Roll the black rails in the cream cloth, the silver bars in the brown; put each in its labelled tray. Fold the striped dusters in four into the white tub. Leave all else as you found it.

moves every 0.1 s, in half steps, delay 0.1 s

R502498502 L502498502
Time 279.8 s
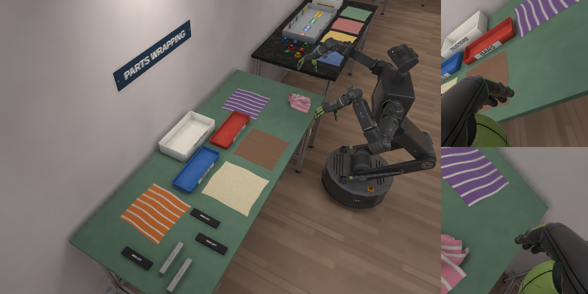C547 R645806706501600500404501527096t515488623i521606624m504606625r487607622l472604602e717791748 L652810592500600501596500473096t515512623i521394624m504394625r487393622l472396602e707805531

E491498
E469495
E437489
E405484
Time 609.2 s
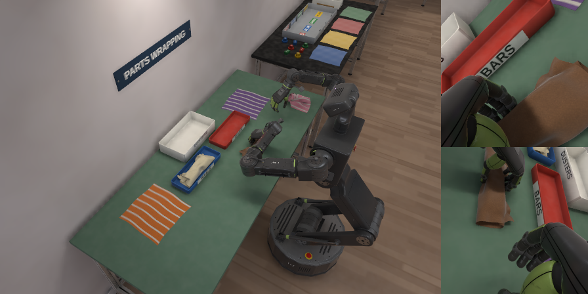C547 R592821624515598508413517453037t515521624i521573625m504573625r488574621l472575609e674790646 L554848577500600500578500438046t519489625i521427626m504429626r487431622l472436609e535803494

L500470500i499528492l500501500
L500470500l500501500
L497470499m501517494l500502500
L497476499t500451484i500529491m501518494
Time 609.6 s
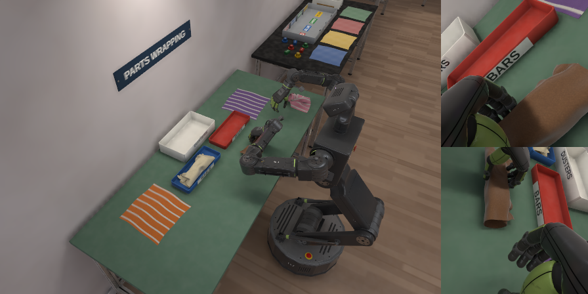C547 R592821624515598508413517453037t515521624i521573625m504573625r488574621l472575609e674790646 L554843577500600500578500438045t520489625i520427626m503430627r487432622l472437609e535801494

L499484498
hold
Ll500501500
hold
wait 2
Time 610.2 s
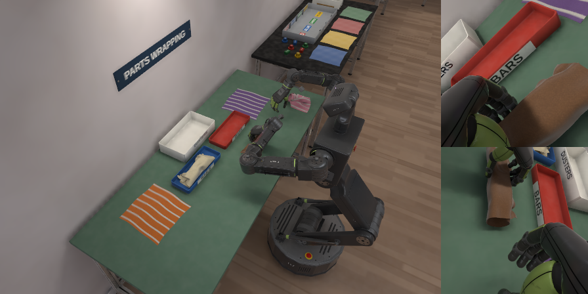C547 R592821624515598508413517453037t515521624i521573625m504573625r488574621l472575609e674790646 L554841577500600500578500438045t520489625i521428627m504430627r487432622l472439609e535800495

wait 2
L491482505500498500500
L479468515
L465460523
L458458530e499472514
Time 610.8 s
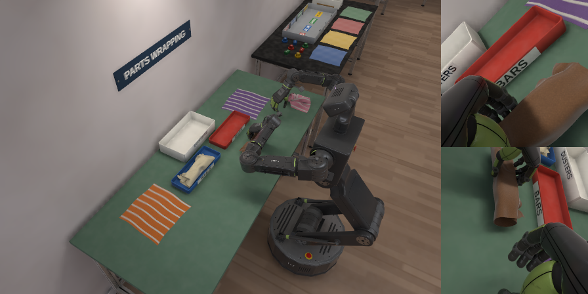C547 R592821624515598508413517453037t515521624i521573625m504573625r488574621l472575609e674790646 L551837580500600500579500439045t520489625i521428627m504430627r487432622l472439609e535798496

L452468533e500478512
L452482536500502500500e503488512
L448490538e505492516
L445492540503502501500e506490522
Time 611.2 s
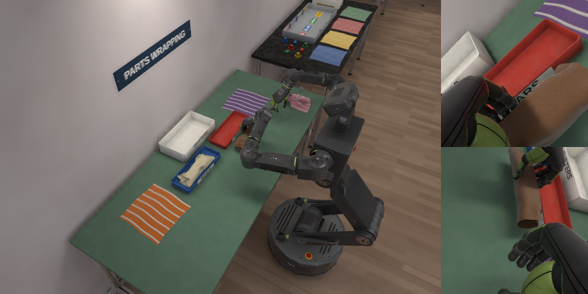C547 R592821624515598508413517453037t515521624i521573625m504573625r488574621l472575609e674790646 L540833588500600499578499438045t520489625i521428627m504430627r487432622l472439609e535794499

L443492541503502501500
L445492540501502502500
L445494540501502502500t499450484
L445494540
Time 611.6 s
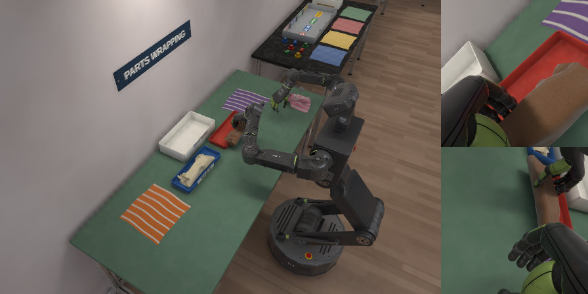C547 R592821624515598508413517453037t515521624i521573625m504573625r488574621l472575609e674790646 L527832598500600500577500437045t521489625i521428627m504430627r487432622l472439609e537793504

L445498540501502502500i499529491
L447506539
L458522530
L472536519m501518493l500501500
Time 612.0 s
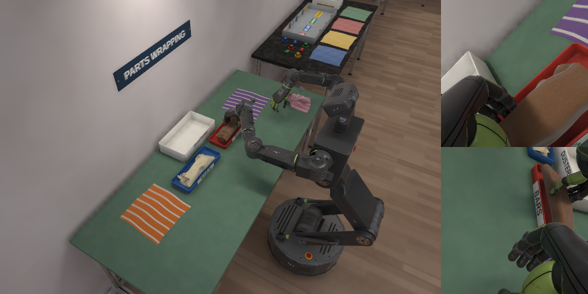C547 R592821624515598508413517453037t515521624i521573625m504573625r488574621l472575609e674790646 L515834607500600500577500436045t520489625i521428627m504430627r487432622l472439609e541792513

L486538508
L496530500
L501514497
Le501496502
